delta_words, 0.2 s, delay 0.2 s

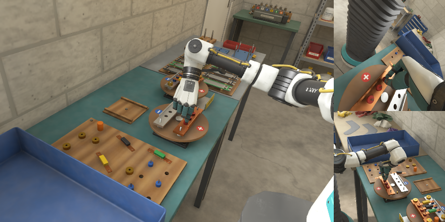R 131 505 707, 0 100 0, -19 0 -98, 0, tips 14 38 125, 17 52 126, 6 44 66, -10 41 59, -21 41 54. Base. Camera 598, 7 56 82, 99 -12 0

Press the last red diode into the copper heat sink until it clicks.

R left 1 up 3 tipaway 0t500497500i500502501m500500500r499500500l501499501
